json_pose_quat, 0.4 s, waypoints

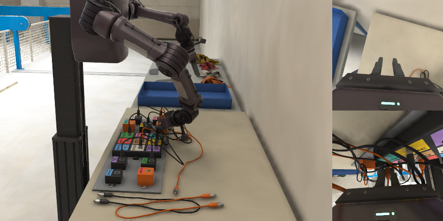R 276 67 73, -60 60 -54, -71 -71 0, 14. L 440 424 251, 37 6 -93, 17 -99 0, 28. Base. Camera 385 -1541 670, -5 95 -31, 100 6 2
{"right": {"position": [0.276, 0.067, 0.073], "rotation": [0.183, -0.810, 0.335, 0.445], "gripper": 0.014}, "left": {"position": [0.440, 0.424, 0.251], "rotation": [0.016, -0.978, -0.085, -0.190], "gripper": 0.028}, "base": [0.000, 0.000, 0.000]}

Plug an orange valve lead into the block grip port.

{"right": {"position": [0.276, 0.066, 0.066], "rotation": [0.191, -0.810, 0.331, 0.445], "gripper": 0.000}}
